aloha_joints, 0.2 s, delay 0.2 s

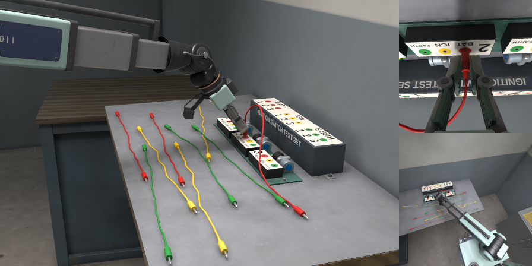R joints -26 77 125 73 -20 -47 35, 758 277 63, 57 0 -82, 0 100 0, 11. Torso joints 704. Base. Camera 343 -805 478, 25 90 -35, 96 -27 0
[-0.446, 1.349, 0.125, 0.073, -0.342, -0.819, 0.611, 0.11, 0.704, 0.000, 0.000, 0.000]

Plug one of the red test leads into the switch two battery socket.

[-0.446, 1.329, 0.128, 0.076, -0.339, -0.813, 0.614, 0.01, 0.703, 0.000, 0.000, 0.000]
